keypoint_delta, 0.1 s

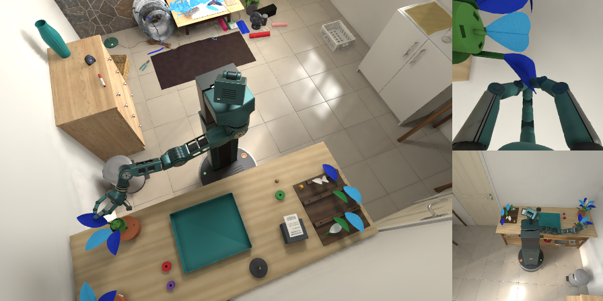R -635 1189 185, -64 -2 -77, -28 -93 25, 1, tips 0 -7 151, 10 6 153, -7 4 152. Base. Camera 1478, -1 92 40, 100 1 0

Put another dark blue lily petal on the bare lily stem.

R502502499498494502501502500t499507496i487494493m511494493 B500500500
